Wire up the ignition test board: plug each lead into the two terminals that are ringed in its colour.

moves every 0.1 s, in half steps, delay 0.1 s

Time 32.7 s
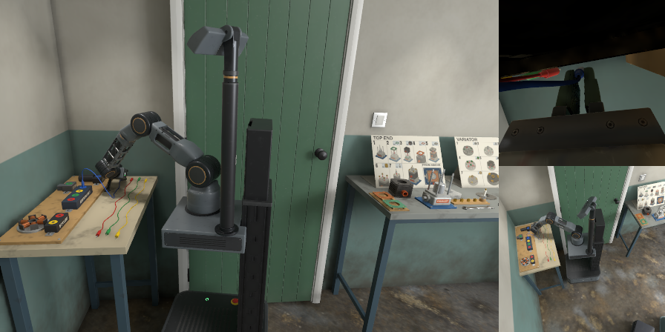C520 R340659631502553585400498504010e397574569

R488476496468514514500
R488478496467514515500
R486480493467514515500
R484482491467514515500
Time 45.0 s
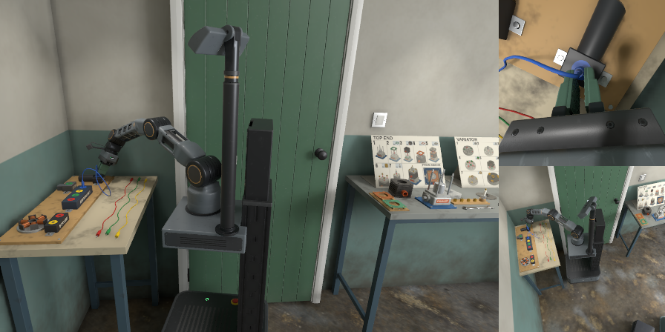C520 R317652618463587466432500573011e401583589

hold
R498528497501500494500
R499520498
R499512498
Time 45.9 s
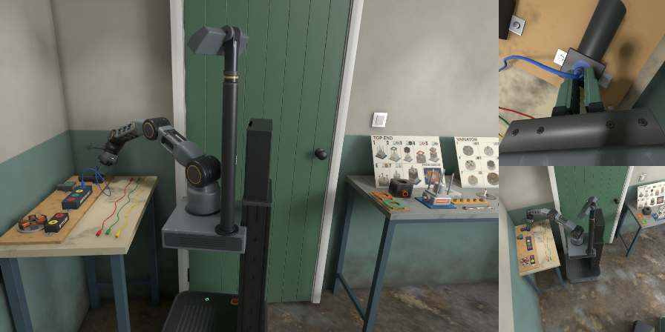C520 R317652618464587466432501573011e401583589

R500500500502500499505
R500496500
R500494500
hold
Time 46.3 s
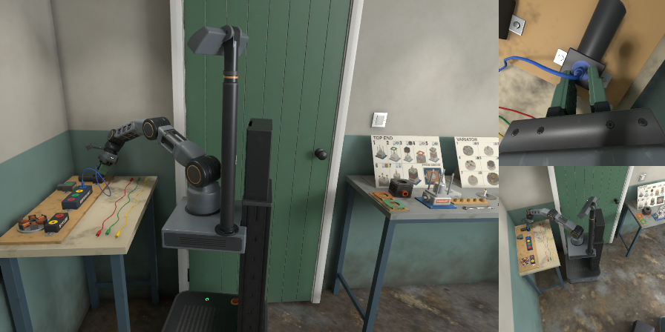C520 R317651618465587466432500573016e401583588

hold
R500500500500500500484
hold
hold
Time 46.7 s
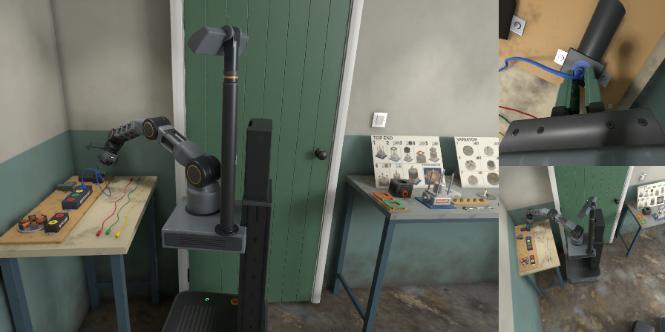C520 R317651618465587466432500573011e401583588

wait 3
R499508498
R498516497
R498524497
R498532497
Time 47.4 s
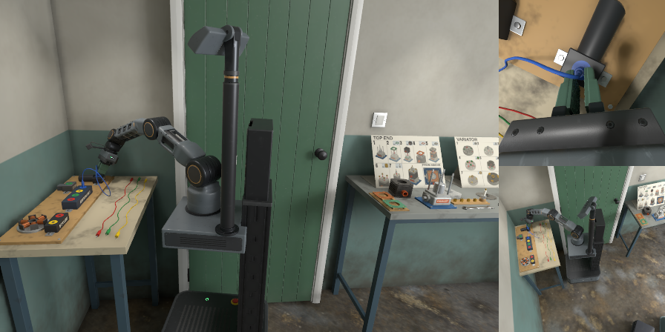C520 R317651618464587466432500573011e401583589

R495536496
R495538496
R496534498
hold
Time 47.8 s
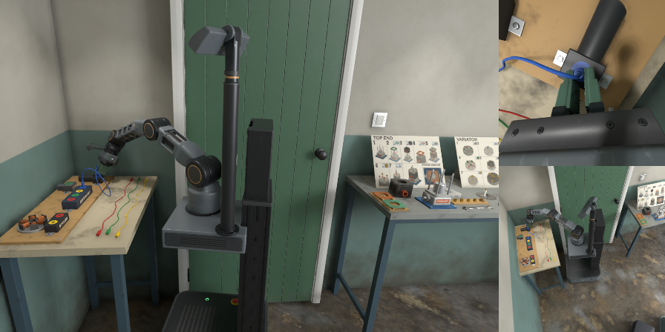C520 R316653618463586465432500573011e401584589

hold
hold
R499518498
R500510500
R501504502
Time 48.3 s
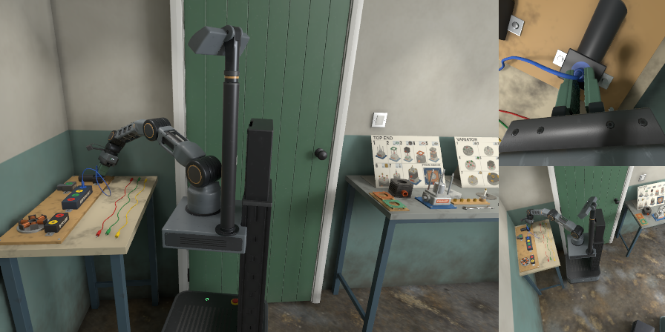C520 R317653617463586465432500573011e401584589

R501500502501500497510
R501498502501500497505
hold
hold
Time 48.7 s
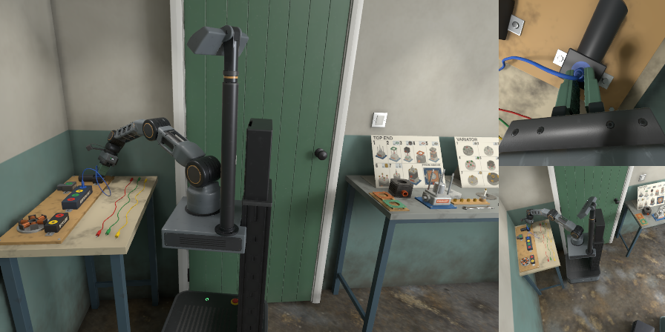C520 R317653618464587465432501573011e401584589

R501498502
hold
R499498498
R499490498
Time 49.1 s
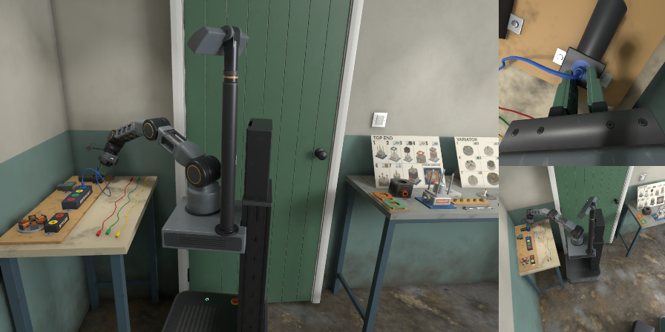C520 R317653618465587466432501573016e401584589

R500482500
R500480500
R500486500
R500492500
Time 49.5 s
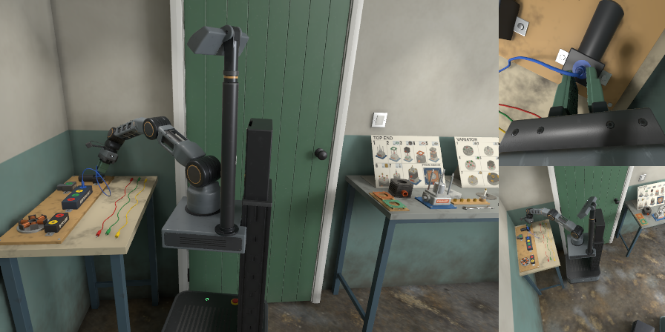C520 R317649618465587466432501573016e401582588

hold
hold
R500500500500500500484
hold
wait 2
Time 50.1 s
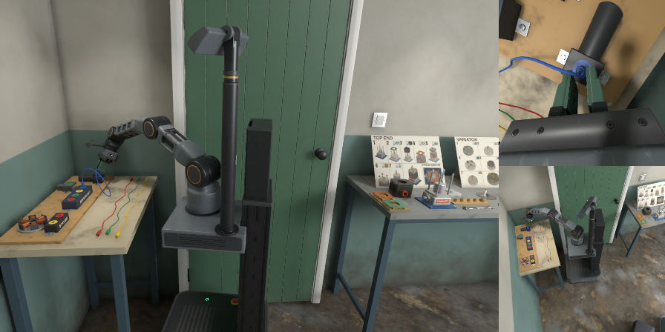C520 R317649618465587466432501573016e401582588

hold
hold
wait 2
R499508498
R499516498
